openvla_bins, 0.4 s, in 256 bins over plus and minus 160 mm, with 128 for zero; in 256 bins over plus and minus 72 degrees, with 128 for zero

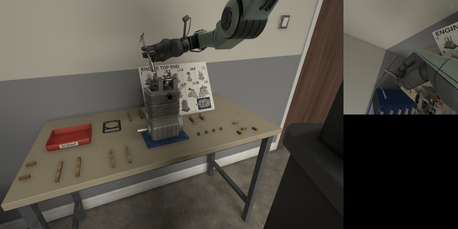R -99 -262 713, -59 37 -72, -74 11 66, 3, tips 19 44 149, 30 66 150, 8 66 150, -13 52 67. Base. Camera 1218, -1 -90 -45

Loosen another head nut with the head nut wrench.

130 133 130 129 128 127 0 127 128 127 128 128 128 128 128 128 128 128 128 128 128 128
